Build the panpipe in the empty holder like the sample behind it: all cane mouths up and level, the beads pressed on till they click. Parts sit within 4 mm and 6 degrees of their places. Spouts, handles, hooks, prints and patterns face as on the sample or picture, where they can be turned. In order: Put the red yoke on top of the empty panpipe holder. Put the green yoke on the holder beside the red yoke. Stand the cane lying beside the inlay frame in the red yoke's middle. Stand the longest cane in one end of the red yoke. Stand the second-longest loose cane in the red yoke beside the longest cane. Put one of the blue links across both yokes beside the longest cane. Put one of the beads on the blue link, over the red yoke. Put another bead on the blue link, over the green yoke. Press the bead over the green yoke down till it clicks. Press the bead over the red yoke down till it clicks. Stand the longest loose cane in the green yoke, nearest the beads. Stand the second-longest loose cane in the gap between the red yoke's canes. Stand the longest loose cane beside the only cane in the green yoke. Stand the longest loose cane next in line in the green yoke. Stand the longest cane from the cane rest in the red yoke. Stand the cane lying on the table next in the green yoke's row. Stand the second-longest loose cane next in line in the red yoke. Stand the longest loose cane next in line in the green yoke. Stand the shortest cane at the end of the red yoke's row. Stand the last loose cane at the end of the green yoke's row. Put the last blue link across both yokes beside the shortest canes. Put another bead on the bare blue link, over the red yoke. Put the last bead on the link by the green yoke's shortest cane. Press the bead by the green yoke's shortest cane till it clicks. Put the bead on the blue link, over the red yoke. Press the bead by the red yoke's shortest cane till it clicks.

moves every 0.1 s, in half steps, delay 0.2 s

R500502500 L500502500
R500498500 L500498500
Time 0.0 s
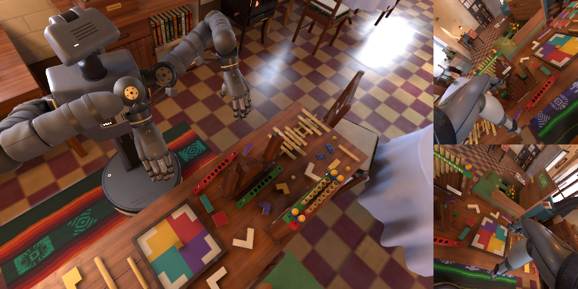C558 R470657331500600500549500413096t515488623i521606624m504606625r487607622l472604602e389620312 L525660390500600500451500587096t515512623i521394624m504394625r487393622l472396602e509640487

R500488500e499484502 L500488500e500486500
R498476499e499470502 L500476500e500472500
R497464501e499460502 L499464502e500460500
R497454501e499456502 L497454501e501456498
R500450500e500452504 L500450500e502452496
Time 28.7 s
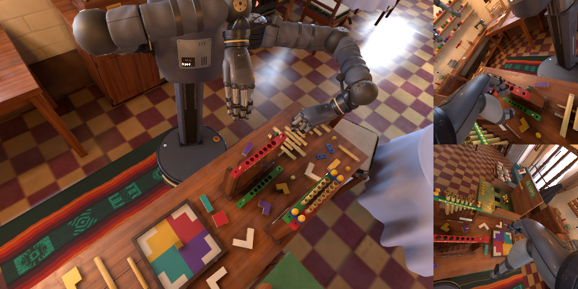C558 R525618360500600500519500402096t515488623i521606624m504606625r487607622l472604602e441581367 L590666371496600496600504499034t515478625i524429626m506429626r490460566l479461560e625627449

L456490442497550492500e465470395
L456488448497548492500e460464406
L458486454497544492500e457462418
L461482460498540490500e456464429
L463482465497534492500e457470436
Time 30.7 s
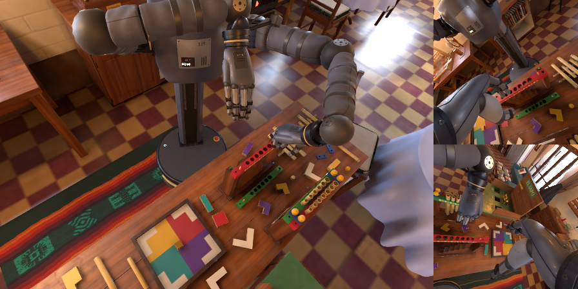C558 R524618360500600500519500402096t515488623i521606624m504606625r487607622l472604602e441581367 L568658345507599492565490425034t515478625i524429626m506429626r490460566l479461560e602609401

L500594500e504534495
L500604500e503536495
L500608500e499538493
L500608500e497542492
L500608500e495546491
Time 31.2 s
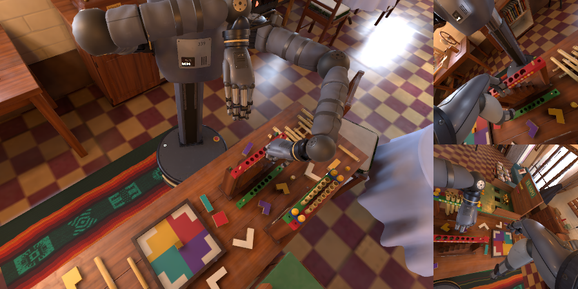C558 R524618360500600500519500402096t515488623i521606624m504606625r487607622l472604602e441581367 L568681345507599492565490425037t515479625i524427626m506427626r490460566l479461560e603618400

L500608500e492546489
L494622508e489554490
L493610506m501494500e488550492
L497594501m501499500e485544491
L496588500e481538489
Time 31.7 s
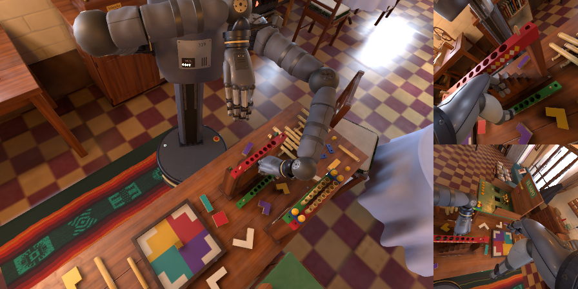C558 R525618359500600500519500402096t515488623i521606624m504606625r487607622l472604602e441582367 L568709345506600493566491425037t515479625i524427626m506427626r490460566l479461560e601632397

L496566498m499498500e485526491
L492556507m499495501e491522496
L493524506m499492501e501508503
Lm500491501
Lm500490501
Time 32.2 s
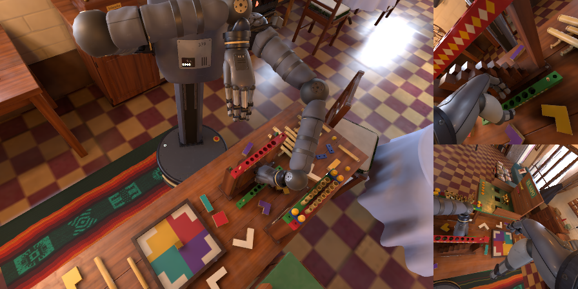C558 R525619359500600500519500402096t515488623i521606624m504606625r487607622l472604602e441581367 L568726344506600493566491425034t515479625i524427626m506432625r490460566l479461560e596641394

hold
L492502507m500489500
L489508510m500489500
L486516511m500488500
L482532516
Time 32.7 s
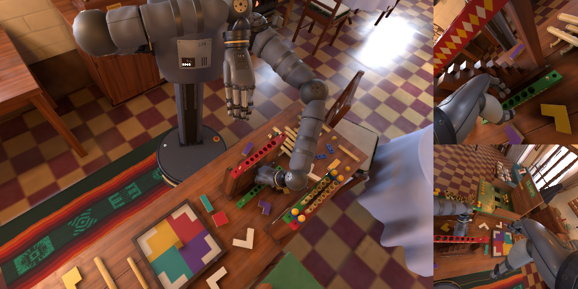C558 R525618359500600500519500402096t515488623i521606624m504606625r487607622l472604602e441581367 L569726344506600493566490426035t515479625i524427626m506431625r490460566l479461560e596642394

L480544519498504495500t500495500i500505500m501498501
L480548519498504495500t500494500i500506500m501502501
L483544518t500494500i500506500m501503501
L487530514t500495500i500506500m500502501
L491520509t500495500i500506500m500501503
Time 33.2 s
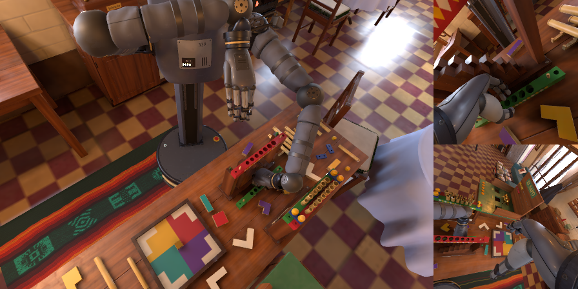C558 R525619359500600500519500402096t515488623i521606624m504606625r487607622l472604602e441581367 L567734345506600493566491425023t515474625i524432626m506440624r490460566l479461560e594646394

Lt500498500i500506500m500499504
L496516505t500499500i499506500m501498504
Li499501499m501499503
L496516505t500495499i499503499m500494503
Lt500488497i499506498m500496502r500500499l500500499
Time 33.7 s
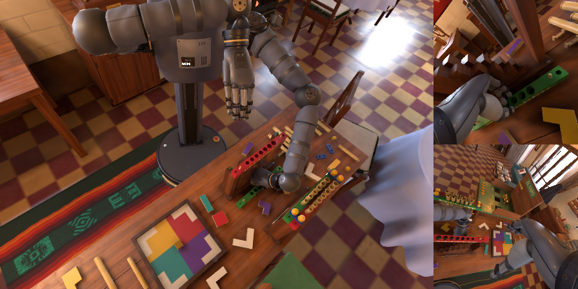C558 R524618360500600500519500402096t515488623i521606624m504606625r487607622l472604602e441581367 L566736346506600493566491425013t515473625i524438626m506451622r490460566l479461560e593648394

Lr500500497l500500498
Lt500492499i500505499m500498502r500500498
Lt501500500i500501499m500499500r500500501l500500501
Lt501506501i500499500
Lt500507501i499498500m500498500
Lt500508501i499497500m500496500
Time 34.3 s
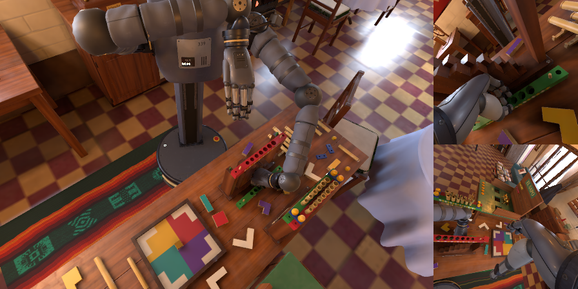C558 R524618360500600500519500402096t515488623i521606624m504606625r487607622l472604602e441581367 L566736346506600492566490425009t515468624i524438626m506451622r490460565l478461559e594648394

Lt500510501i500496500m500495501
Lt501517501i500491500m501478503
Lt501518501m501472505
Lm501467505
Lt500498500m501466506
Lt499494500m500463507l501500500
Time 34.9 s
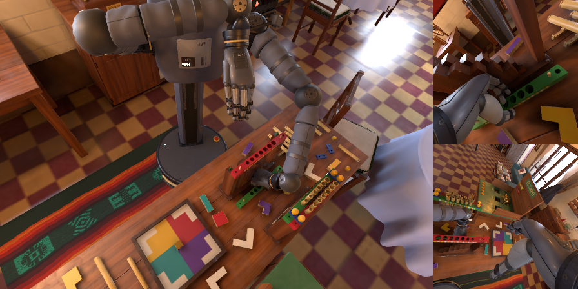C558 R525618359500600500519500402096t515488623i521606624m504606625r487607622l472604602e441581367 L567736345506599492566490425030t515483624i524428626m506447619r490460566l478461560e593648394

Lt499494500m500460507
Lt500497500m500458507
L484506515m501457507
L483498517t500499500m501457507
L483486517m501456507e507480499
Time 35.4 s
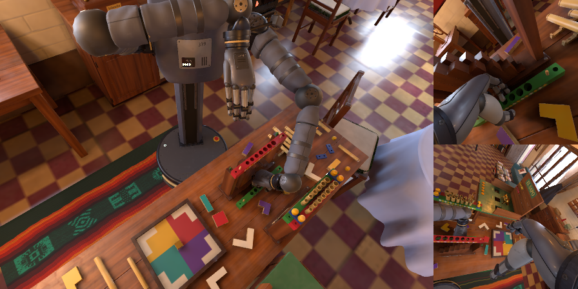C558 R525618359500600500519500402096t515488623i521606624m504606625r487607622l472604602e441581367 L568736345507599491566488426031t515480624i523427626m506441619r490460566l479461560e594648394

L483474518i500502499m501457505
L483464518i500505499
L478454519i500506499
L475456519i500501500m502475496
L475466521m502478496
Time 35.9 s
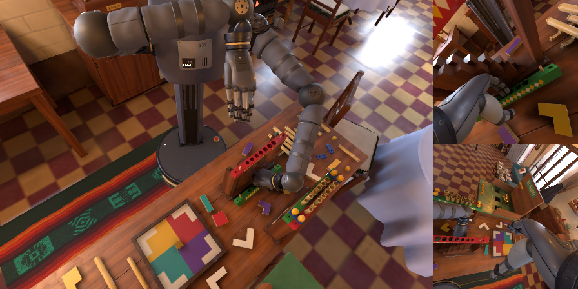C558 R525619358500600500519500402096t515488623i521606624m504606625r487607622l472604602e441581367 L569733344508599491566488426040t515479624i524427625m506422630r490460566l479461560e595645394

Lm502479495
Lm502479496
Lm502479496
L476488522m501478497
Lm501478497
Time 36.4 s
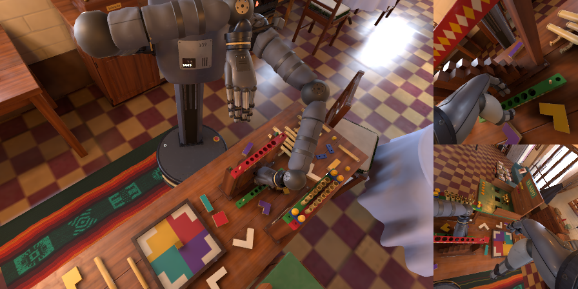C558 R526619358500600500519500402096t515488623i521606624m504606625r487607622l472604602e441581367 L569728344508599491566488426038t515479624i524428625m507425627r490460566l479461560e597642395

L478490519
L480490515m501477498
L485490508
L489490504
L492488503
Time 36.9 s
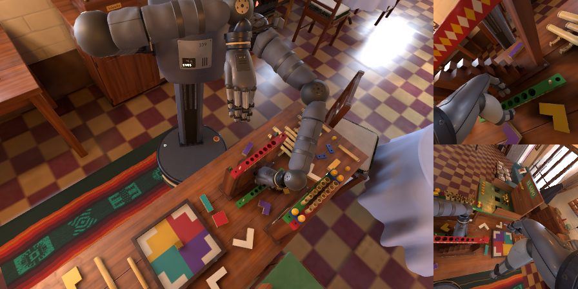C558 R525619358500600500519500402096t515488623i521606624m504606625r487607622l472604602e441581367 L569728344508599492566488426037t515479624i524428625m506427625r490460566l479461560e596642395

L492488503m501485499
Lm500488499
L490492507m500491499
Lm500494499
Lm500496500
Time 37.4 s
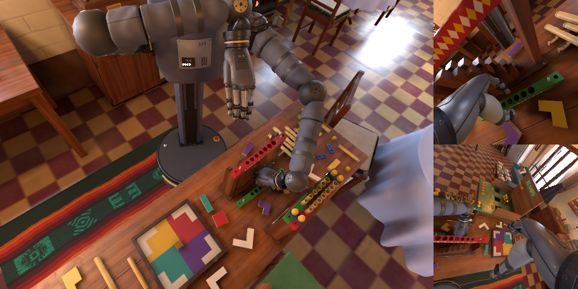C558 R525618359500600500519500402096t515488623i521606624m504606625r487607622l472604602e441581367 L570727343508599491565488425042t515479624i524428625m507417625r490460566l479461560e595643394

L490494507m500497500
L494496504502504501500m500498500
L496500500502506501500t500506500i500493500m500492499
L499506497499508502500t500511500i500488500m500485499
L503510495499508502500
L503508499502506501500t500506500m500489499
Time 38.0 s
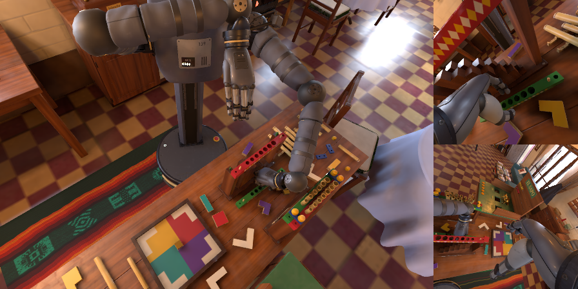C558 R525618359500600500519500402096t515488623i521606624m504606625r487607622l472604602e441581367 L570727343508599492564489424043t515480624i524426625m507419625r490460566l479461560e594643393

L500506500500504500500m500494499
Lm500497500
Lm501500500
Lm500502500
Lm500503500
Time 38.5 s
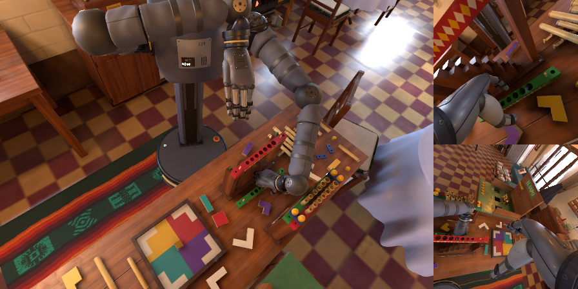C558 R524618359500600500519500402096t515488623i521606624m504606625r487607622l472604602e441581367 L570729341506600492561490421064t515491624i524416625m506407625r490460566l479461560e592645392

L499500502m500503500
Lm500503500
L500502500m500503500
L500506500m501503501
L500514500
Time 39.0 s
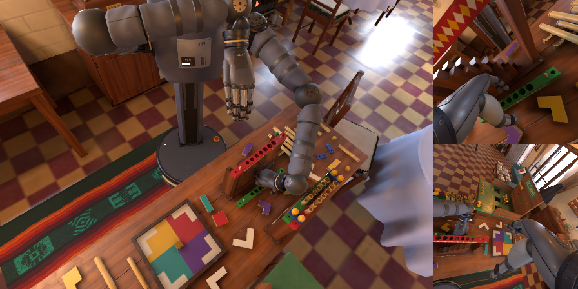C558 R524618360500600500519500402096t515488623i521606624m504606625r487607622l472604602e441581367 L570729342506599492561490421061t515491624i524416625m506412625r490460566l479461560e592645392

L500524500m500502500
L500532500
L499532502e490510493
L499528502t500496500i500504500m500504500
L498518499t500495500i500505500m500505500
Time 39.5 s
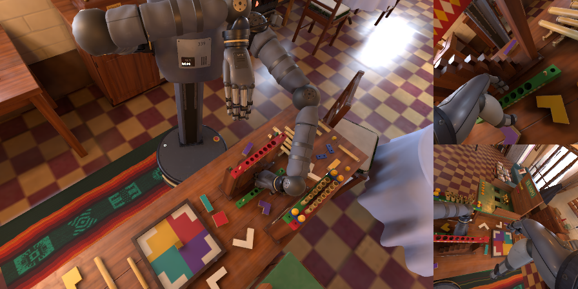C558 R524618360500600500519500402096t515488623i521606624m504606625r487607622l472604602e441581367 L570733342506599492561490421060t515491624i524416625m506416625r490460566l479461560e591648391

L498512499i500505500m500505500
Lt500496500i500505500m500505500
Lt500496500i500505500m500505500
Lt500496500i500505500m500505500
Lt500496500i500505500m500505500
